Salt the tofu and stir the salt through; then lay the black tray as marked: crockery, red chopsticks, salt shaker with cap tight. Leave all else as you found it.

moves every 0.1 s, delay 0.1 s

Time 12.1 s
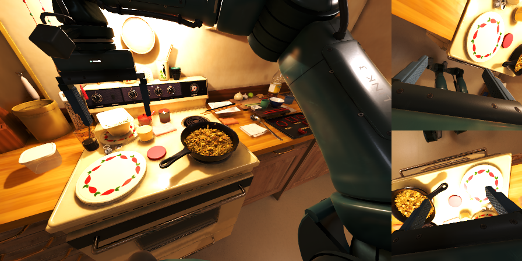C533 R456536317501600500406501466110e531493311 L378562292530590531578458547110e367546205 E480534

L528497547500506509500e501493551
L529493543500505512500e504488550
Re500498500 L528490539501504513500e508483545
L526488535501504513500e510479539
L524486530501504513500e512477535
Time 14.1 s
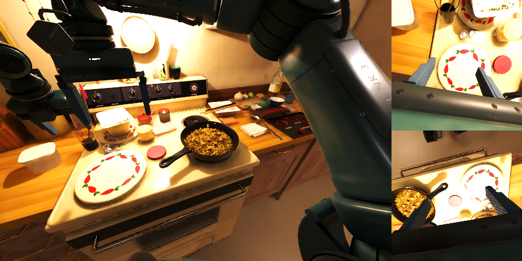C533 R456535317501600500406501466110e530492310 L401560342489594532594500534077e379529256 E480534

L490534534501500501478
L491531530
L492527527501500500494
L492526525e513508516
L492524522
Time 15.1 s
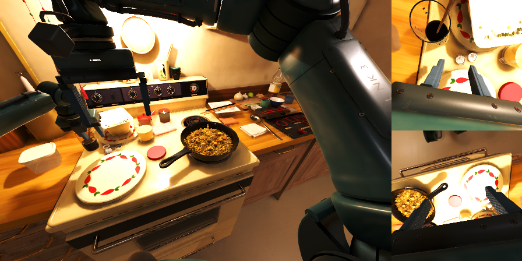C533 R456536317501600500406501466110e530492311 L394583363488594533594500534049e389539271 E480534

L503513504
L506525506499500500500
L507530507
L507529506
L504525504
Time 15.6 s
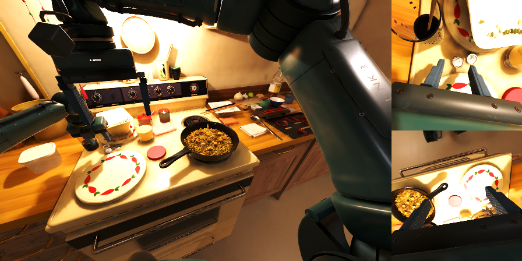C533 R456536317501600500406501466110e530492311 L396591365488594532594500534049e391543273 E480534

L502522502
L500520500
L500518500
L500511500
hold
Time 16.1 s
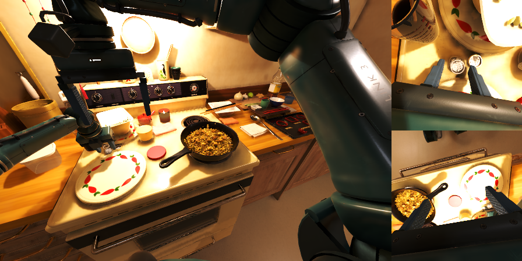C533 R456536317501600500406501466110e530492311 L397604366488594532594500534049e393549274 E480534

hold
L500499500500500500474
hold
hold
hold
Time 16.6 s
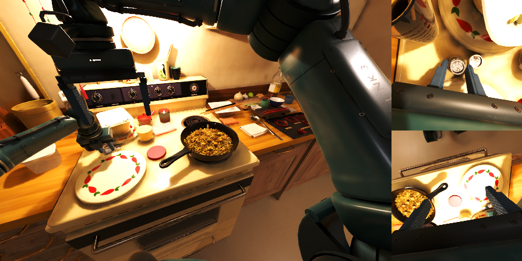C533 R456536317501600500406501466110e530492311 L397604366488594532594500534031e393549274 E480534

hold
hold
L500500500500500500492
hold
hold
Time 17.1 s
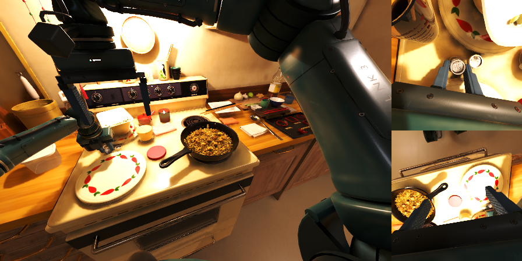C533 R456536317501600500406501466110e530492311 L397604366488594532594500534029e393549274 E480534

hold
hold
L500483499e498489500
L502468497500501500500e495483496
L511468485500505500500e486484488
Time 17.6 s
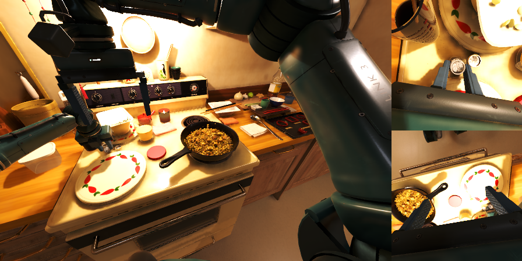C533 R456535317501600500406501466110e531492311 L397599366488594532594500534029e393548274 E480534

L522480472500511500500
L528490463500514500500
L532496459500516499500
L534500456499517500500
L533501456499517500500e483499476
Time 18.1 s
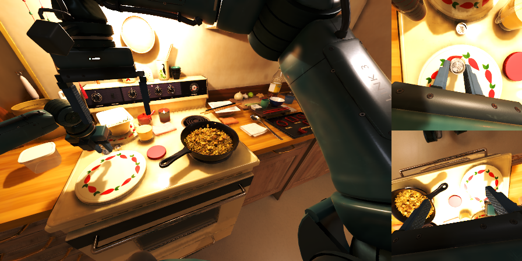C533 R456535317501600500406501466110e530492311 L411591348496594535599500512029e382543263 E480534

L534501456499517500500
L534500456499517500500
L534501457499517500500
L532504459500516499500
L521513473500510499500
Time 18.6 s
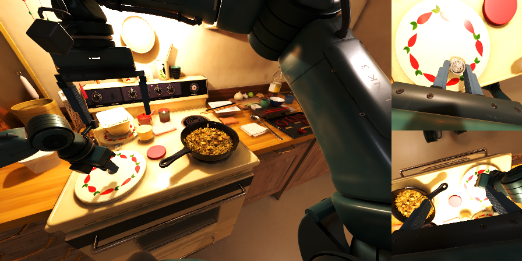C533 R456535317501600500406501466110e530492311 L429591325506594534598501480029e375543252 E480534

L510521488499505500500
L504519497e500506500
L502512499e500502500
hold
L500502500
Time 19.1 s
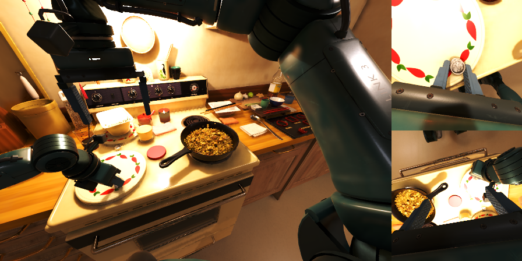C533 R456535317501600500406501466110e530492311 L433599319509594533596500474029e374547249 E480534

hold
hold
hold
L500500500500500500518
hold
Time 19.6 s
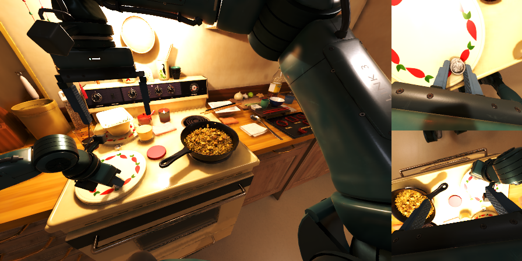C533 R456535317501600500406501466110e530492311 L433599319509594533596500474029e374547249 E480534

hold
hold
L500493500
L500478500
L497470505500498500500
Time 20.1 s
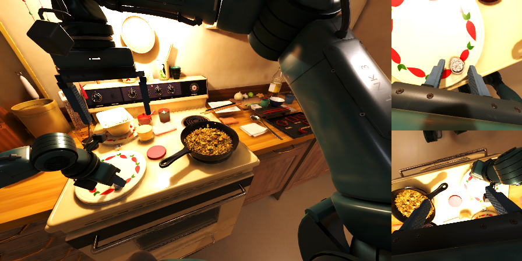C533 R456535317501600500406501466110e530492311 L433598319509594533596500474047e374546249 E480534

L492472515500495500500
L486483526500491500500
L481495537500487499500
L477502544500485499497e511499520
L477506545500485500500e514498522
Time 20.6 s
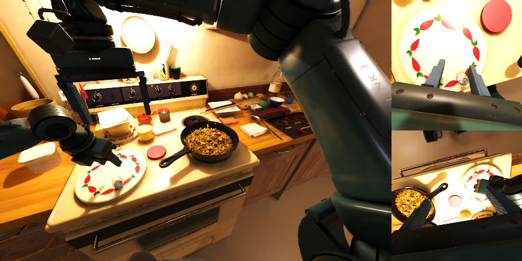C533 R456535317501600500406501466110e530492311 L426587333504594534599499489047e376542254 E480534

L476505545501484501500
L476506545501484501500
L476506546500484500500
L476506545500485500500
L477508543501486500500
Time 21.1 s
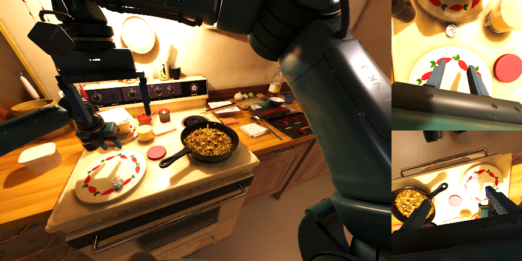C533 R456535317501600500406501466110e530492311 L413591357494594533598500518044e386543268 E480534

L481513538501487500500
L486520529501491501500
L491526518501496501500
L495524508
L498514503
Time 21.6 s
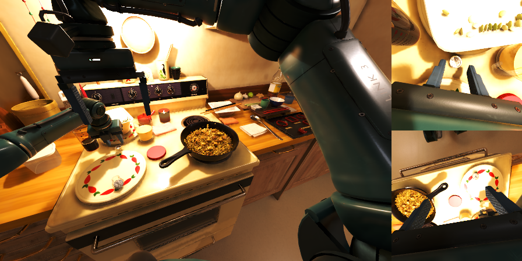C533 R456535317501600500406501466110e530492311 L405600372489594532594500534044e401547280 E480534

hold
hold
hold
L500501500
L500503501
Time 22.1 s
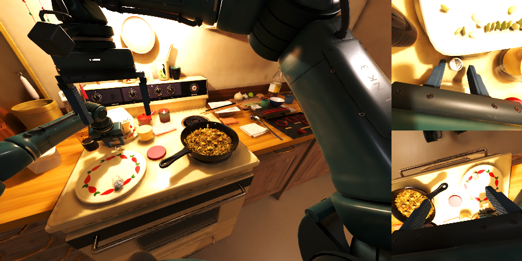C533 R456535317501600500406501466110e530492311 L405602373489594532594500534044e402548281 E480534

L499505502500499500500
L499506502
L499506502
L499505501
L499505501e501498501
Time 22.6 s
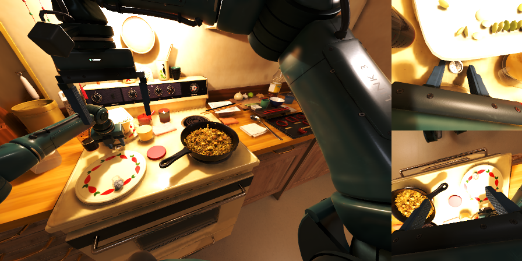C533 R456535317501600500406501466110e530492311 L405605374488594532594500534044e403550281 E480534

L500506500
L501505500
L500506500
L500505500
L500506500
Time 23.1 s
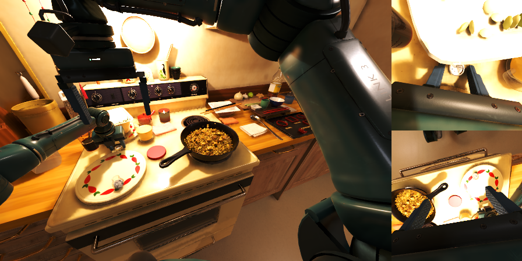C533 R456535317501600500406501466110e530492311 L404608374488594532594500535044e404550282 E480534

L500500500
hold
hold
hold
hold
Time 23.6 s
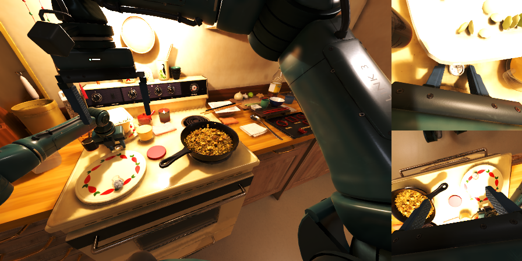C533 R456535317501600500406501466110e530492311 L404608374488594532594500535044e404550282 E480534

hold
hold
L501500500500500500480
hold
L500499500
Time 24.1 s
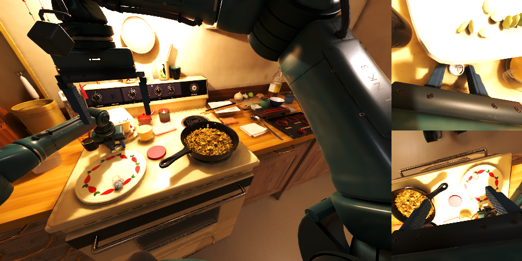C533 R456535317501600500406501466110e530492311 L405608374488594532594500535037e404550282 E480534

hold
hold
hold
L500500500500500500493
L500500500500500500504
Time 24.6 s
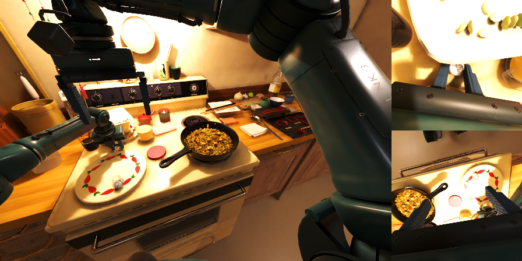C533 R456535317501600500406501466110e530492311 L405607374488594532594500534029e404550281 E480534

hold
hold
hold
hold
R508504504494502505495 L502483495
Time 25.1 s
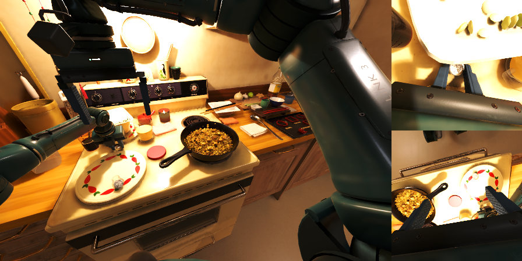C533 R456535317501600500406501466110e530492311 L405607374488594532594500535028e404550281 E480534

R515507508489503510489 L505466490501500500500
R519508511487503512500 L511460484504502497500
R518507510486503512494 L517463477508503494500
R516507509486504511500 L520466472510504492500e463492467
R517507509486504511495 L525467470512505490500e466493465
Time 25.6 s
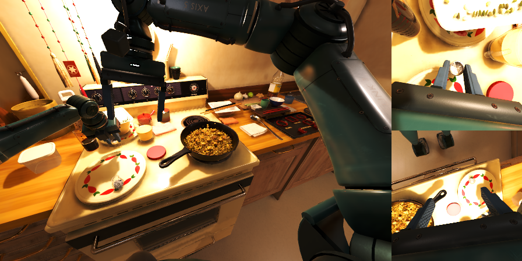C533 R463538321484597482406480472093e545499319 L409592367493592538594494532028e392545274 E480534

R519507511487504512500 L531469471512505490500
R518506511487503512495e534522509 L534473474512505490500
R518506510486503512500 L533479481513505489500
R518507511486503511494 L530484487514505489500
R518506511487503511500 L530488490514506489500
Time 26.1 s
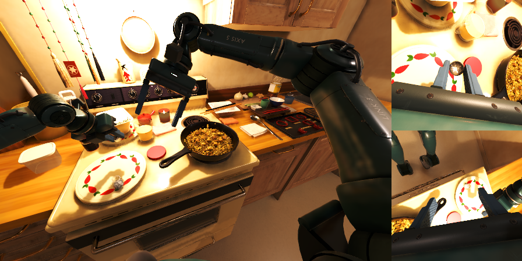C533 R474542327460582458413452489079e564512325 L427576352515578560593468518028e378543258 E480534

R517505511487504511495 L532488492513506489500
R518505511486504512500 L533488492513505489500
R518505512486503512494 L534489493514505490500
R518505512487503511500 L535489493514505490500
R518505511487504511495 L535489493514505490500
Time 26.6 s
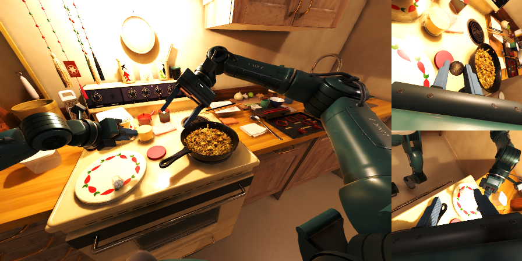C533 R483545333441558443426434509066e578527326 L445570347535556575586449498028e375550252 E480534

R519505512487504512500 L535489492514505489500
R520504513486503512494e515518495 L535489492514505489500
R519504513486503511500 L534488493514505490500
R518504512487504511495 L533488492514505490500
R519504512487504512500 L534489492513505490500
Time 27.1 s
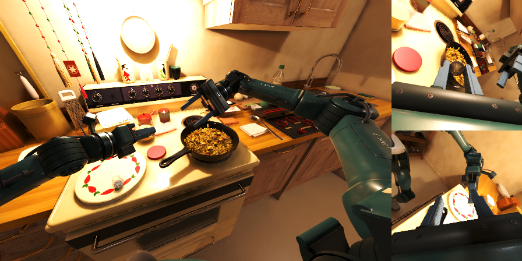C533 R494547340428528437443425532051e588538323 L464563343551527582573436476028e378562252 E480534

R519504512487503512494 L534489491513505489500
R515504511487503512500 L533489491514505489500
R510504507487503511500 L533489491514505490500
R501508499489502508500 L534488490514505490500
R491511492493502506500 L531489491513505490500
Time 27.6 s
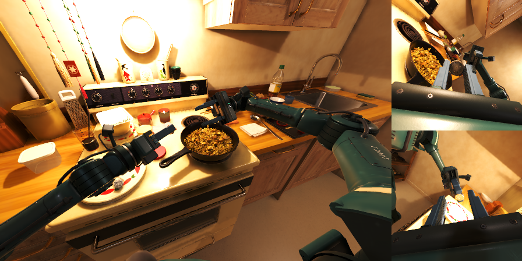C533 R501549345421499439460424552044e593548320 L480557338560499580558432455028e389582254 E480534

R480512485 L518494494508503494500
R475511482499500501497e496503502 L506498498
R483507488500500500497e497499502
R494502496e499499501 L500500500500500500500
hold
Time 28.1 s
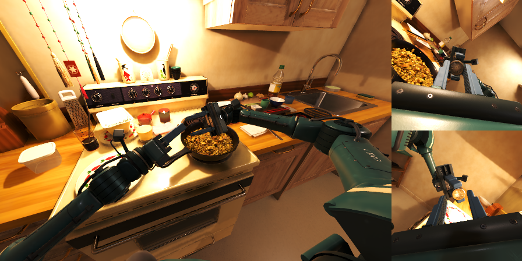C533 R493554338420491440465426558041e592551320 L489554336563483576549433444028e399592254 E480534

hold
hold
hold
R492501497
R484501495501499499500
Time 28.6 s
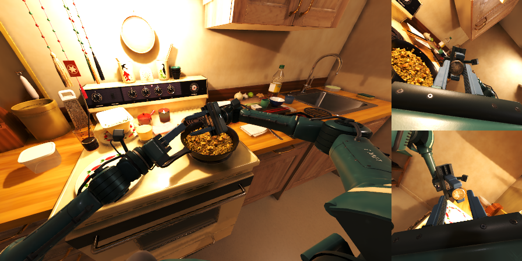C533 R493554338420491440465426558041e592551320 L489553336563483576549434444028e398592254 E480534

R483500493
R488499493500500500500
R495499495
hold
R500500500
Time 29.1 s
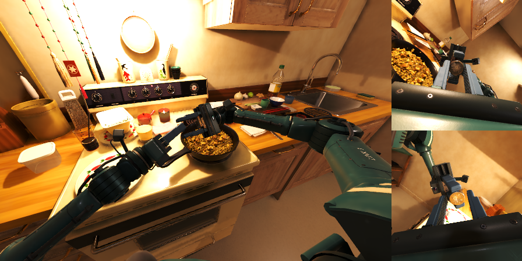C533 R486554335421492440464426557041e589552322 L489553336563483576549434444028e398592254 E480534

R500500500500500500478
hold
hold
hold
hold
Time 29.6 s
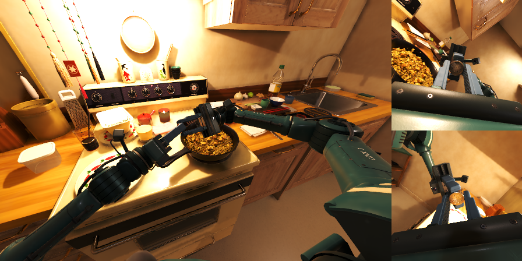C533 R486554335421492440465426557028e589551322 L489554336563483576549433444028e398592254 E480534

hold
hold
hold
L499500500500500500510
hold
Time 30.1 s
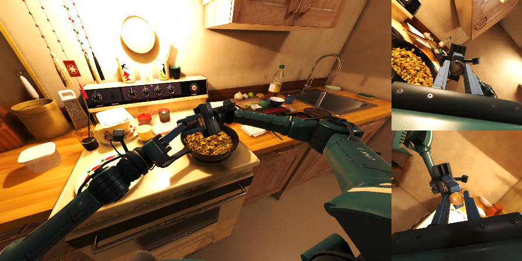C533 R486554335421492440465426557028e589552322 L489554336563483576549433444029e398592254 E480534

L500500500
R500500500
R507500504 L495500496500500500503
R520500512 L485499488
R524499513504498498500 L477499483500499501503
